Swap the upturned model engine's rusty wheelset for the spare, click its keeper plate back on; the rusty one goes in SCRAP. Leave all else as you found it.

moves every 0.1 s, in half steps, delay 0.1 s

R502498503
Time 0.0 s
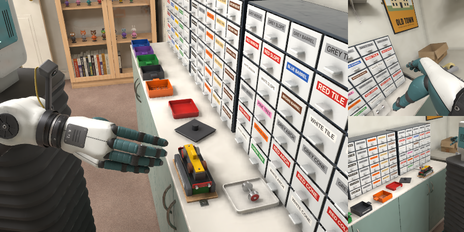C530 R484580368578547542558472424096t515488623i521606624m504606625r487607622l472604602e365610375

hold
Ri501500500r500489501l500498501
Ri502500500m501500500r500458494l502476507
Ri502500500m502500500r502437467l506446496
Rm502500500r503451448l507440468
Rl505463455
Rl501490466
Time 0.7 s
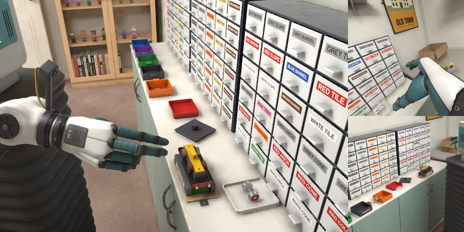C530 R484580368578547542558472424096t515488623i523605624m506606625r489542589l477548596e365610375

Rl500500486
Rr500500495l500501494
B500500503
Rr500500498 B500499510
Rr500500499 B499499520
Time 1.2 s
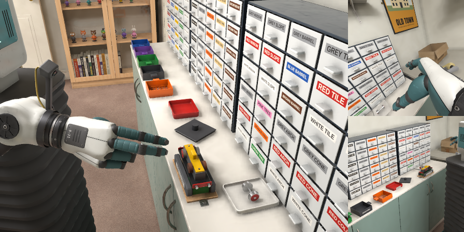C530 R484580369578547542558472424096t515488623i523606624m506606625r490540567l479539560e366610375

R501498502 B499498530
B499497540
B499496549
B498496558
B498496565
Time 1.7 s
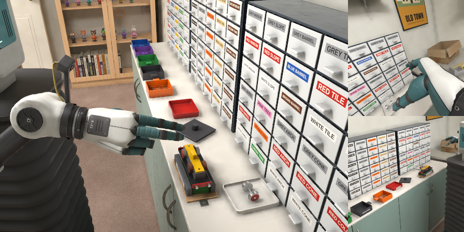C530 R491580380572547551567472431096t515488623i523606624m506606625r490540566l479539560e373610373

B498496571
B498495577
B498494580
B498494583
B497494585
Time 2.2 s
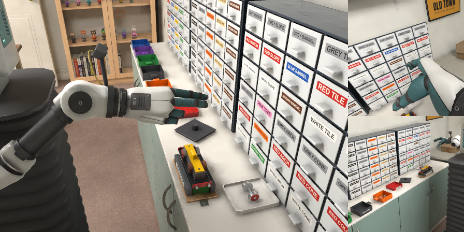C530 R504580413555547569584472453096t515488623i523606624m506606625r490540566l479539560e395610372

B497495584
B498495584
B498495582
B498494579
B498495573
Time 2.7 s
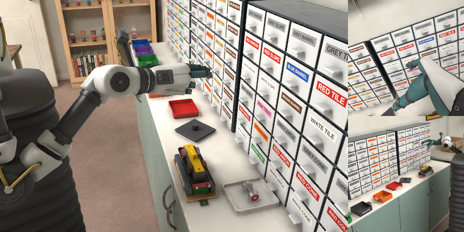C530 R507580446534547582593472477096t515488623i523606624m506606625r490540566l479539560e411610377

B498495565
B498496558
B498496552
B499498543
B499498533
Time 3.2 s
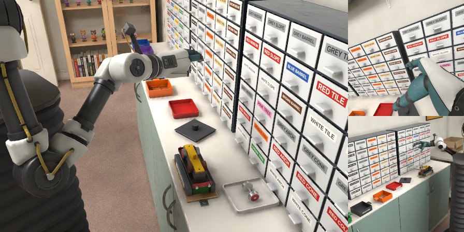C530 R502580474514547587596472499096t515488623i523606624m506606625r490540566l479539560e424610384

B499499523
B500499512
hold
hold
hold
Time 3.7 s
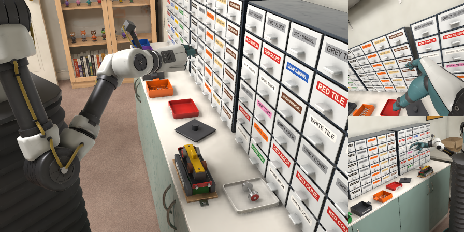C530 R499580482508547588596472506096t515488623i523606624m506606625r490540566l479539560e428610387

hold
R499502496494500499500t500505501i500493501m500494500
R502508489487502499500t500512501i500485501m500488500
R504516481479502497500t500513501i500486501m500488500
R507522474473504499500t500513500i501489500m500488500
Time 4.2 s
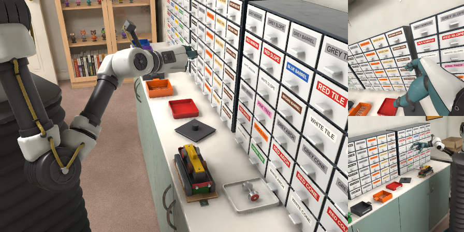C530 R500581480509551585596472507084t515496624i523594626m506597625r490540566l479539560e430609385

R507528467467504498500t500512500i501489500m500488500
R509530463465504497500t500511500i500491500m500488500
R509532463462504497500t500514500m500494500r500501499l500500499
R509534463462504497500t500503500m500496500r500501500
R509536463462504497500t501513498i499492499m500492498r500500499
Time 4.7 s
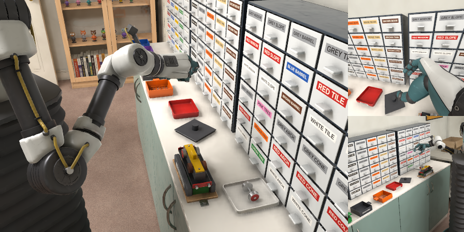C530 R502590471513573567595473512051t515516624i524580626m506582625r490540566l478539559e435604378

R509536463462504497500t500497500i500500499m500499500r500500501
R511536462459504496500i500502500l501500501
R511536462462504497500
R510538460462504497500
R510538460462504497500
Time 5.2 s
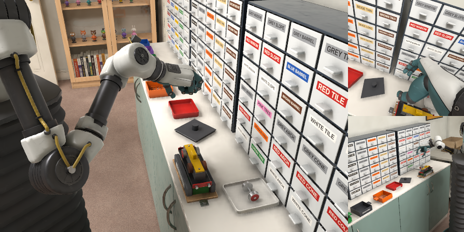C530 R506601459517591538595475518052t515514624i523580625m506580625r490540567l479539560e437603376

R511540459462504497500
R512540461462504497500
R511542459462504497500
R511542459462504497500
R512542456462504497500
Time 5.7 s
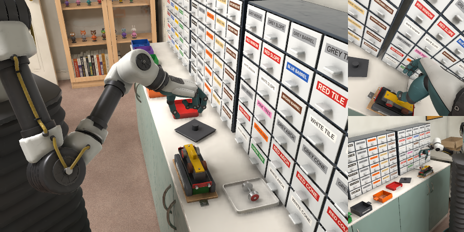C530 R508611448520597510595478522052t515513624i523580625m506580625r490540567l479539560e434606379

R512544456462504497500
R511540459463504495500
R510538465466504496500
R507528474476504497500
R505518482484502498500
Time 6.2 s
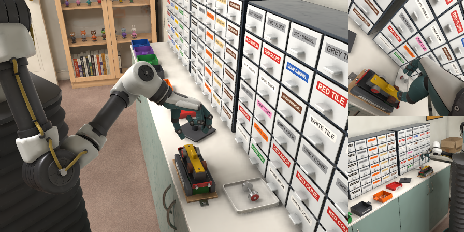C530 R512621436522595480595483524052t515513624i523580625m506580625r490540567l479539560e430608383

R502508492
R501500497496500501500
hold
hold
hold
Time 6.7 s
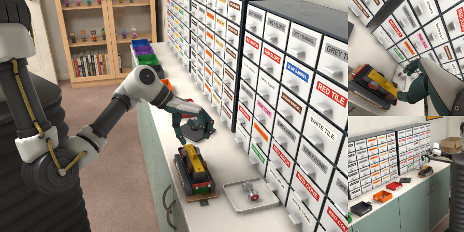C530 R512623434522594475596484525052t515513624i523580625m506580625r490540567l479539560e429608384

hold
hold
R498496504
hold
R499496506
R499496503
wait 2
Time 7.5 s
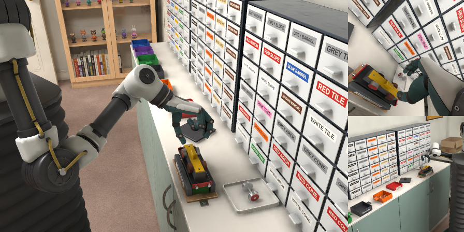C530 R512623435522594475596484525052t515513624i523580625m506580625r490540567l479539560e429609384

R499508503t500506500i500495500m500495500
R499520506
R500530507i500495500m500495500
R501532509t500504500i500495500m500495500
R502534506t500504500i500495500m500495500
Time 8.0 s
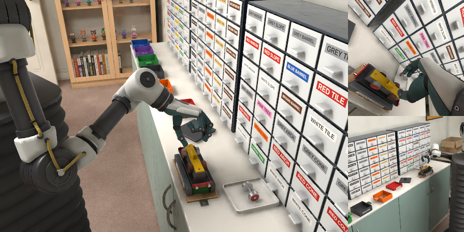C530 R512626435522594475596484525042t515519624i523576626m506576625r490540567l479539560e427609385

R501532504t500504500i500495500m500495500
R499530503t500504500i500495500m500495500
R499530503t500504500i500495500m500495500
R499526503t500505500i500495500m500495500
R499524503t500505500i500495500m500495500
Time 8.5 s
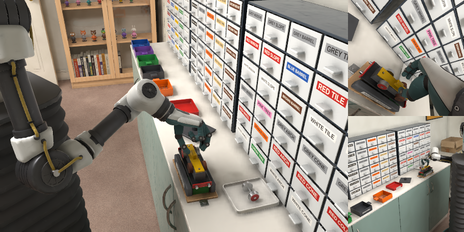C530 R513634436522594475596484525028t515524625i523567626m506568625r490540567l479539560e424610386

R498514501t500505500i500495500m500495500
Rt500505500i500494500m500495500
Rt500505500i500494500m500495500
Rt500506500i500494500m500495500
Rt500501500i500494500m500495500
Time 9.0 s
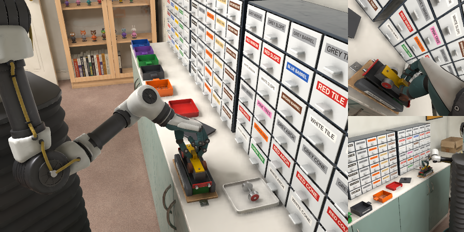C530 R513638436522594475596484525013t515531625i523558626m506559626r490540567l479539560e423610386

Ri500494500m500495500
Rt501512497i499494498m500496498r500500499l500500499
Rt503532487i497486493m499488493r500500497l500500498
Rt506548473i495479488m499481487l500500497
Rt508551468i494475486m499478486r500500497
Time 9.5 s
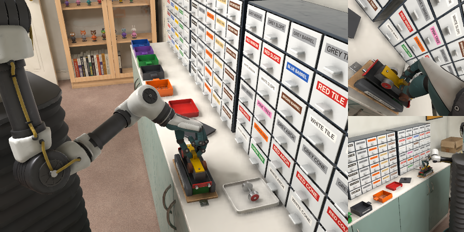C530 R513638436522594475596484524008t515531625i524555626m506555625r490540565l479539559e423610386

Rt508551468i494474486r500500497l501500497
Rr500500497
Rr500500497l501501498
Rr500500497l500500498
hold
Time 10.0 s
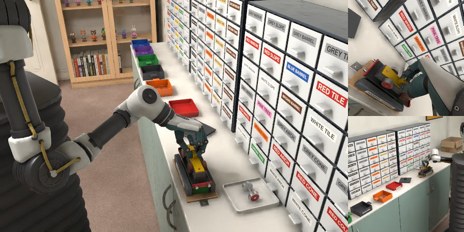C530 R513638436522594475596484524007t515533624i524555626m505555625r491540561l479539555e423610386

Ri494473485m499477485r500501497l500500498
hold
R501494502
R501488502r499501499l500501499
R501482502
R502476503
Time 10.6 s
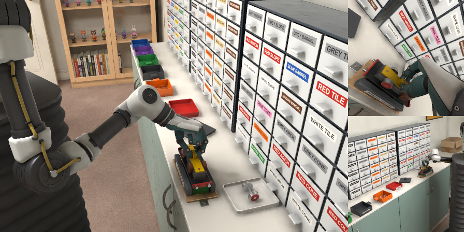C530 R513638436522594475596484524007t515533624i524555626m506555625r490541557l479540552e423610386

R502468503r500501499l500501499
R499468503
R498472501
R498470501
R499474503
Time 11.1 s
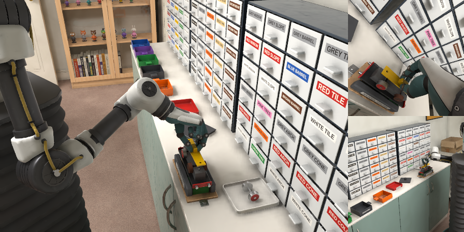C530 R513632436522594475596484525007t515533624i524555626m506555625r490542556l478541551e425610386

hold
hold
hold
R511496509t508547472i494474486m498478487r500501500
R525496519t506541479i495478489m499482490r500501499l500501500
R547496534t505534485i496481492m499485492
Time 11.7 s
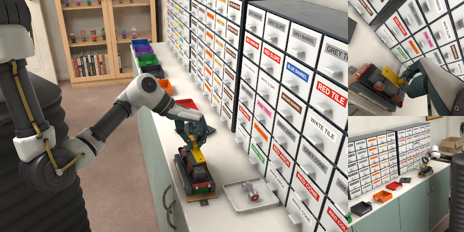C530 R513629436522594475596484525007t515533624i524555626m506555625r490543556l478541551e426610387

R561498546500502500500t504528488i497484493m499488493
R574498554t504525491i497486494m499489495
R580500560499504498500t503523492i496488495m497490495
R577516555t504522493i496489495m499490495
R565538548t504521493m499491495
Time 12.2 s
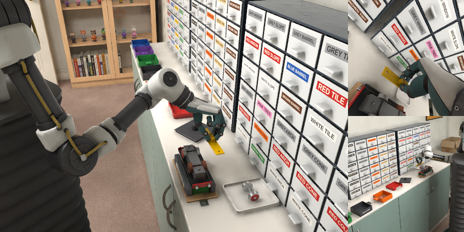C530 R531630448522594474596484523008t515533625i523555626m506556626r490543555l478542551e440609406

R539568529502500499500t504520494i498489496m500492496
R515586512t503519494
R500590500i498490496
R496580498t503518494m499493497
R497558499
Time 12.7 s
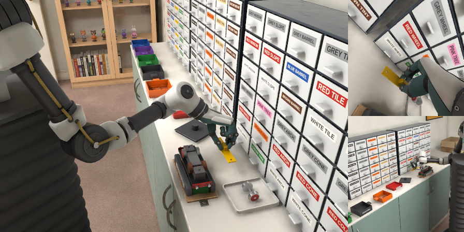C530 R538646453522594474596484522008t515532625i524555626m506556625r490543555l478542551e440609411

R496542501
R498528501
R497522499
R497510499
hold
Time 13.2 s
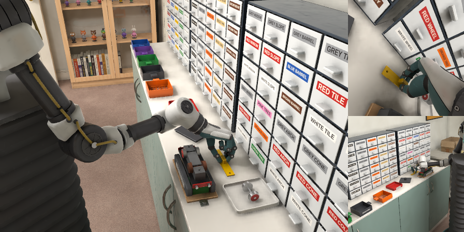C530 R538657453522594475596483522008t515533625i524555626m506556626r490543555l478542551e439609412

hold
Rt502509498i499495498m500496498
R498494501t501500500i500499500m500499500
R498480501t500498500i500502500m500502500
R498460501t500496500i500504500m500504500
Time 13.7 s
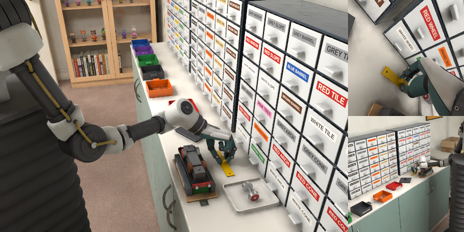C530 R538657453522594475596484522010t515531625i524556626m506557626r490543555l478542551e439609412

R500430500t500491499i500512499m500511499r500499502l500499501
R496408498t500481499i500523499m500521499r500498506l501497503
R486394486t500477499i499527500m500526500r500499504l501498506
R469402468t500484500r500497504l501498505
R448432443r500499505l500500502
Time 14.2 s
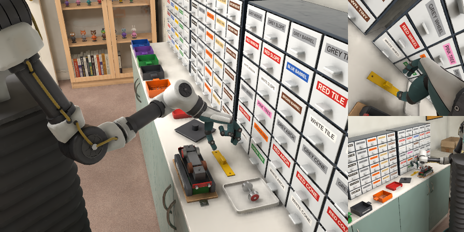C530 R537639451522594475596483522058t515510624i524583626m506583625r490542560l479540555e440609409

R431464426498498501500t500498500l500500502
R422486415r500501503
R423492417500498500500r500500502
R435500431500498500500l500500502
R449506448
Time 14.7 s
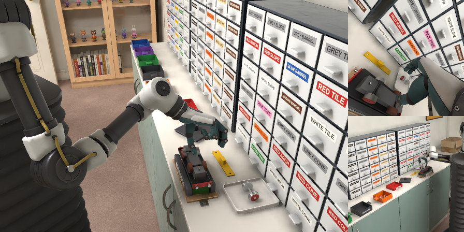C530 R520632433523594475596483524067t515506624i523588626m506588625r490540566l478539558e433608385

R469518468
R486526486
R495532496
R498534501
R499532503
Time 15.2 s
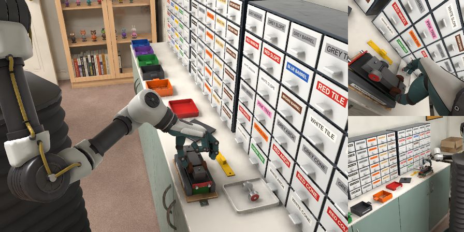C530 R515638427523594475595483524067t515506624i523588626m506588625r490540566l478539559e428605373

R499528503
R499516503
hold
R498498501500498500500
hold
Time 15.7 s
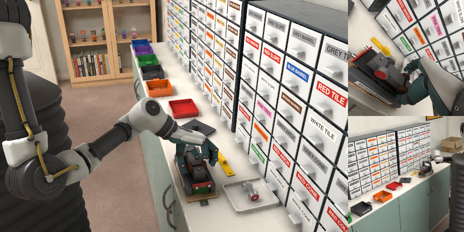C530 R515643427523594475596483524067t515506624i523588626m506588625r490540566l478539559e425606375

hold
Rt500505500i500496500m501495500
hold
Rt500505500i500496500m500495500
Rt500504500i500496500m500495500
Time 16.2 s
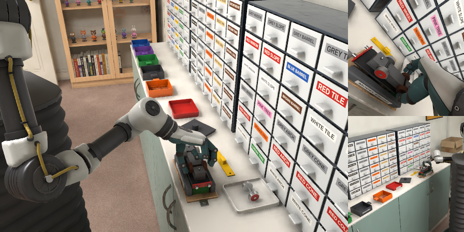C530 R515643427523594475595483525059t515509624i523584626m507583626r490540566l478539559e425606374

R499498503t500504500i500496500m500495500
Rt500499500i500496500m500495500
Ri500495500m500495500
Ri500495500m500494500
Ri500494500m500500499
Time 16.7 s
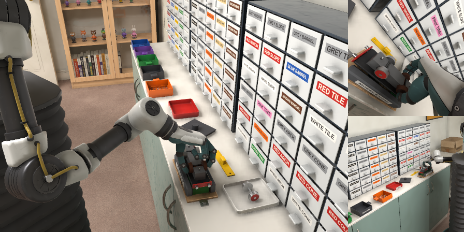C530 R515643427523594475595483525053t515509624i523578626m506577626r490540566l478539559e425606374

Ri500494500
Rt500502500i500499500m500498500
Rt501516499i500494499m500492499r500500499l501500499
Rt502529496i499487497m499486497r500500497l501500497
Rt503538491i498482495m499482494
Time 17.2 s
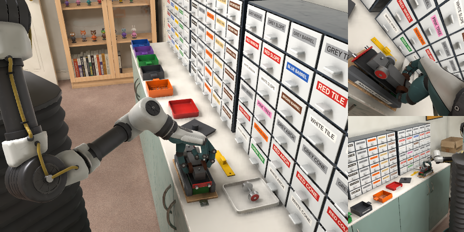C530 R515643427523594475595483525049t515510624i524574626m506574625r490540565l479539559e425606374

Rr500500497l501500497
Rt503538491i498481495m500481494r500500497
Rl500500498
Rr500500497l500500498
hold
R499494503r500500497l500501498
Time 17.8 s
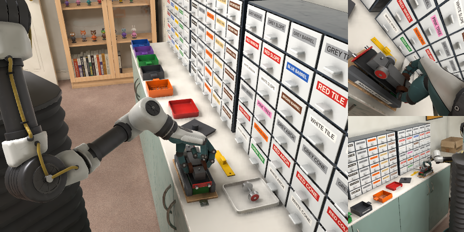C530 R515643427523594475595483525047t515511625i523573625m507574625r491540560l479540554e425606374

R499482503
R499466503
R500452507r499501499l500501499
R501448516502496499500
R505458540508488497500
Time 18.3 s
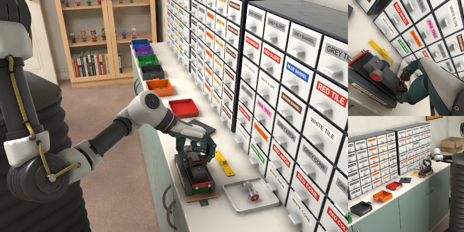C530 R515635428523594476595483526047t515511625i523573625m507574625r490541557l478541552e428605373

R510474563512478497500r500501499l500501499
R514486582516472494500
R515490595517468493500
R514492601518466495500r500502499
R514492604517464496500
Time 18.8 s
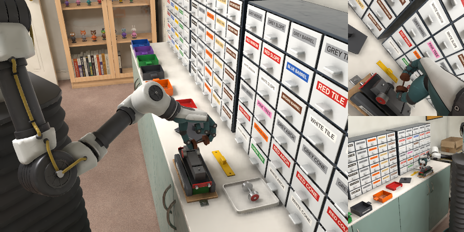C530 R518631445530595492588476542047t515511625i523573625m507574625r490542556l478542551e429607380

R512494605516464494500
R508494610513464494500
R504494610510464493500
R500494613507464496500
R496496613504464495500
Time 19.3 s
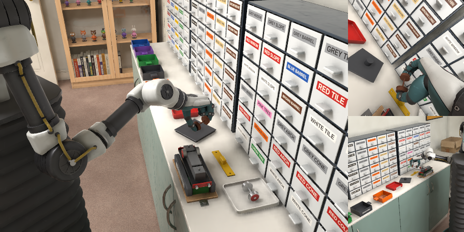C530 R521630474533593512569467565047t515511625i523573625m507574625r490543556l478542551e430612402

R493496613502466496500
R489498610499466496500
R489498610498466497500
R488498611495466496500
R485500611495466496500
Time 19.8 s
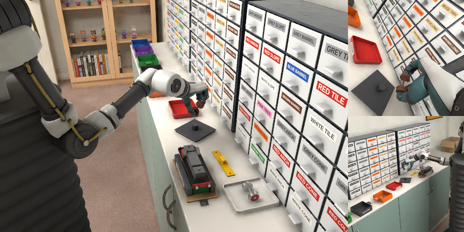C530 R519631502532593520547466582047t515511625i523573625m507574625r490543556l478542551e433610424

R480502611492466496500
R475506610489466495500
R471506608487468494500
R468510603484468494500
R465516603483466492500
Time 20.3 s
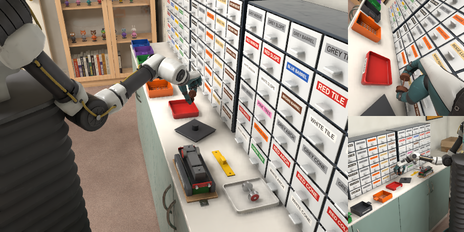C530 R514633526530593520523472593047t515511625i523573625m507574625r490543556l478542551e435603441

R465526595484468494500
R470544575487476494500
R479558552491484497500
R488558525494490499500
R494542509
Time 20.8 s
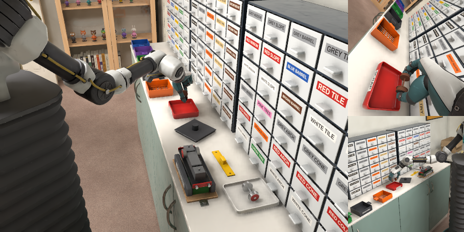C530 R508643545530594515502483599047t515511625i523573625m507574625r490543556l478542551e439591458

R497522499
hold
hold
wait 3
R497496495
hold
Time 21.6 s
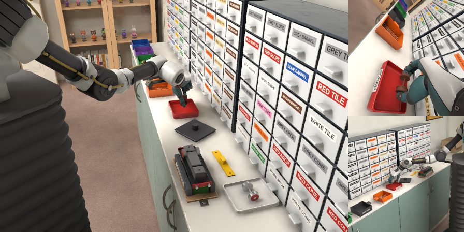C530 R508648545529594515501484599047t515511625i523573625m507574625r490543556l478542551e441589459

hold
hold
R497506499t503536492i499483496m499482494
R497518499t502531494i499485497m499484495
R497526499t502528495i499487497m499486495
